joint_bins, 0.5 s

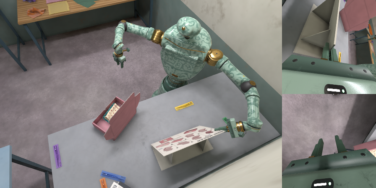R joints 146 85 -128 117 -124 117 -174, 396 -430 983, 0 -1 -100, 25 97 -1, 39. L joints 87 70 -72 61 165 -91 -14, 579 448 1009, 39 -74 -55, -55 -67 51, 3. Torso joints 263. Base. Camera 1170 205 2039, -48 -26 -84, -50 87 1

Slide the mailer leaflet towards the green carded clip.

128 128 128 128 128 128 128 90 125 126 134 124 127 123 129 10 128 128 128 128
